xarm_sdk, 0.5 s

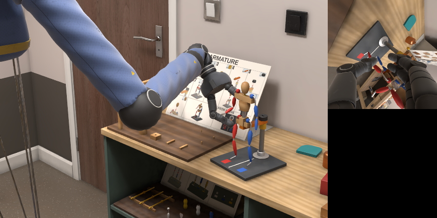R 783 -394 145, 13 -63 -76, 63 -55 56, 27, tips 0 -26 176, 15 24 178, -15 25 178. Base. Camera -439 -1601 825, 56 75 -35, 80 -61 -1
arm.set_servo_cartesian([783.5, -393.6, 145.5, 143.9, 19.1, 35.5])
arm.set_gripper_position(153)
arm.move_thumb(0.0, -25.6, 176.5)
arm.move_index(15.2, 23.9, 178.0)
arm.move_middle(-15.2, 24.5, 177.7)
base.move(0.0, 0.0, 0.0)

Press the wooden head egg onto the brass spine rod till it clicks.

arm.set_servo_cartesian([783.2, -413.4, 134.9, 144.3, 18.4, 35.5])
arm.set_gripper_position(156)
arm.move_thumb(0.0, -26.4, 176.1)
arm.move_index(15.2, 24.3, 178.1)
arm.move_middle(-15.2, 24.9, 177.8)
